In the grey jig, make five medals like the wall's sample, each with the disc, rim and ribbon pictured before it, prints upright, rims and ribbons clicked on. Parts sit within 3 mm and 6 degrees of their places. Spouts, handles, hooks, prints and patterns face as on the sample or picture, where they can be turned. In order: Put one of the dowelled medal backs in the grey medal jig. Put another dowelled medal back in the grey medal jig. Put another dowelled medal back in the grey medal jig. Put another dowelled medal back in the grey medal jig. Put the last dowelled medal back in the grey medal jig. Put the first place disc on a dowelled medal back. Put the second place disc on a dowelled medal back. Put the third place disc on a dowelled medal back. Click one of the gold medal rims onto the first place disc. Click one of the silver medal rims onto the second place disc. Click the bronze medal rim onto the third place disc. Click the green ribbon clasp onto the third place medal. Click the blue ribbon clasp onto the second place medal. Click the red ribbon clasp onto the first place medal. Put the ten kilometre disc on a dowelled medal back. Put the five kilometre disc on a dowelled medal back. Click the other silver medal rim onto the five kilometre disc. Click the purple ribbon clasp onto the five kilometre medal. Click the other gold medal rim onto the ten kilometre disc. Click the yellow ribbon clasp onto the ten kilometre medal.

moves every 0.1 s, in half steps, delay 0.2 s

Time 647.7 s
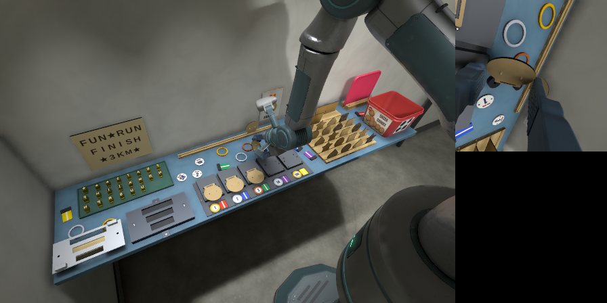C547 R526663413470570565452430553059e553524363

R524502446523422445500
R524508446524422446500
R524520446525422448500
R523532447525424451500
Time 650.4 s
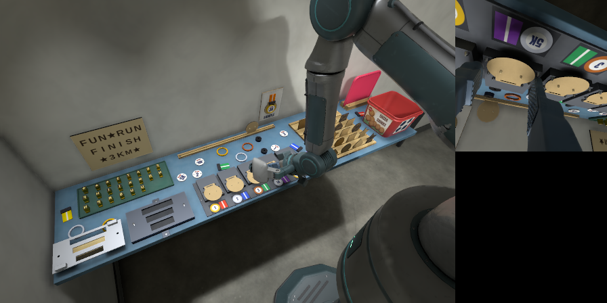C547 R535678391460576551416491446071e554535369

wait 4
R500498500
R499492498
R497484500501502502500
R498474504498512507500
R501464514491524514500
R502450532483546528500
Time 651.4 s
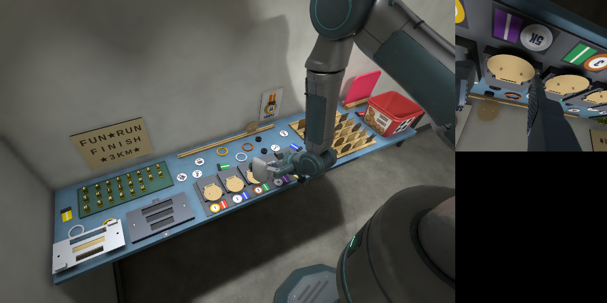C547 R534677391460576551416491447071e554533368

R502440546478564540500
R501438554474578548500
R502446559473582553500
R502466559474582555500
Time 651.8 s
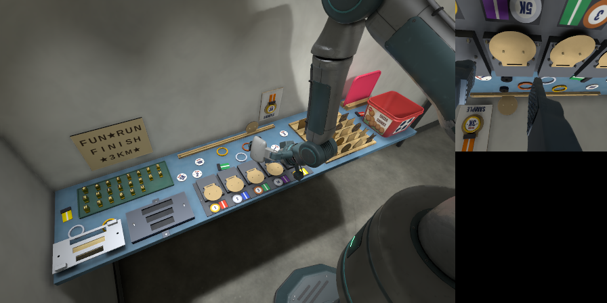C547 R535668397462575554408471475071e557526366

R503486560477582558500
R502496559478582560500
R502496559479580561500
R502496559479578561500
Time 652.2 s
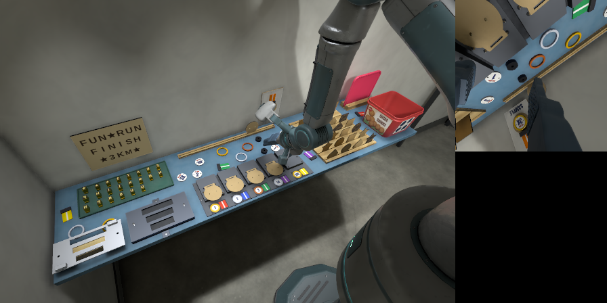C547 R535661409467572561428439533071e560520365

R502496559480578563500
R502496559480578566500
R501498560481578567500
R501508560484578568500
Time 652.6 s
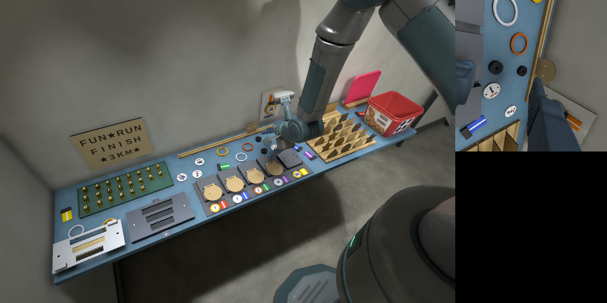C547 R535661421472569566488429569071e561523367

R499518558485576569500
R501530557486574571500
R503538556487570568500
R501544544490556556500
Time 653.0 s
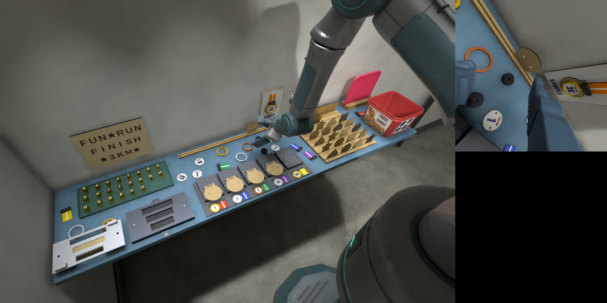C547 R535663434477566571557449565071e561528370

R500542530495538539500
R501534512497520520500
R502522503
R502508499
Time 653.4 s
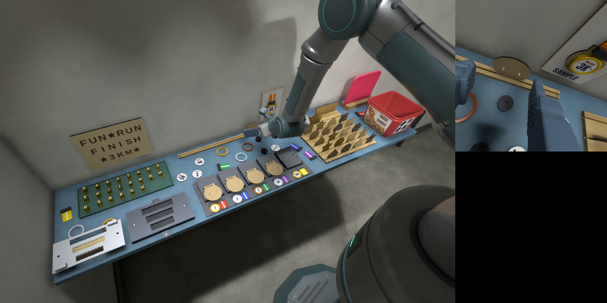C547 R535672444480563575591484537071e560539375

R500502497500500500500
hold
hold
hold
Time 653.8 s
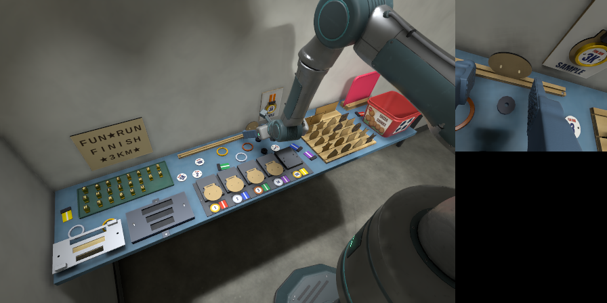C547 R535675444481563575593487534071e559542376

R502496493504498495500
R504498492506498491500
R498504501
R492508516
R490508520
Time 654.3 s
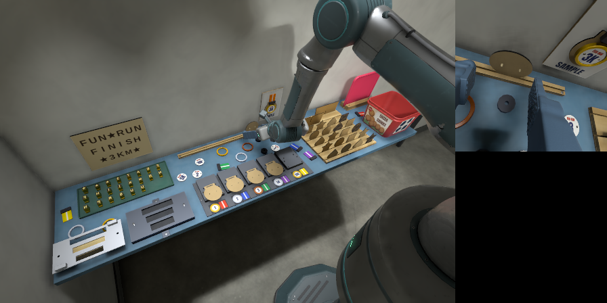C547 R535675444482562576592484535071e559543375

R492506516
R496502508
hold
hold
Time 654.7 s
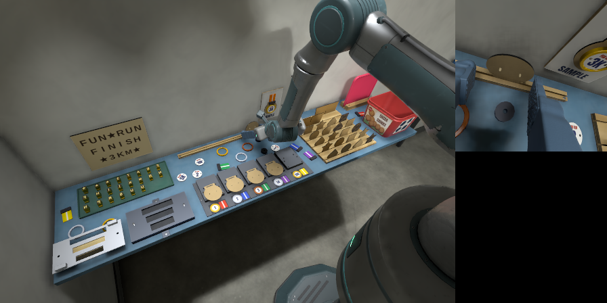C547 R534678447483562576592483535071e558546376

R499496498
hold
hold
R500498497500500500482
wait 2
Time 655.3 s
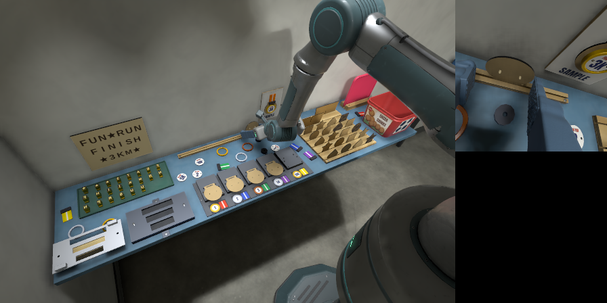C547 R533678448483562576592483535071e558546376

hold
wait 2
R500484500
R500472500
R502464499
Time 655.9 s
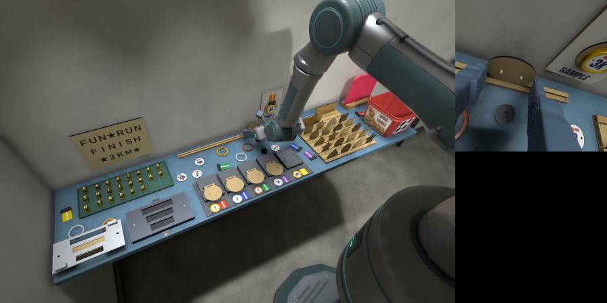C547 R533678448483562576592483535059e558546376

R502466496500498497500
R501464492503492490500
R502462483503480480500
R507458470505462464500
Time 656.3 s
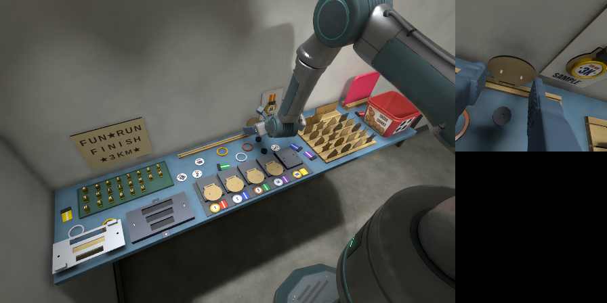C547 R533672448483562576592482535059e559541375

R513456457507446447500
R517468449511436436500
R517484447513432435500
R518498448513430435500
